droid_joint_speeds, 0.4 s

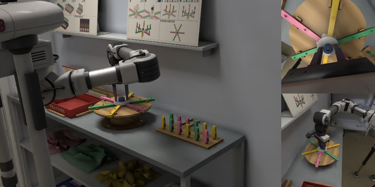R joints 47 96 -86 118 -83 90 20, 660 90 116, 1 0 -100, 78 -63 0, 39. Torso joints 610. Base. Camera -351 -1126 642, 65 70 -31, 71 -70 -7

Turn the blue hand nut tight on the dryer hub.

[-0.01, -0.10, 0.07, 0.00, -0.06, 0.10, -2.21, 0.64, -0.003, 0.000, 0.000, 0.000]
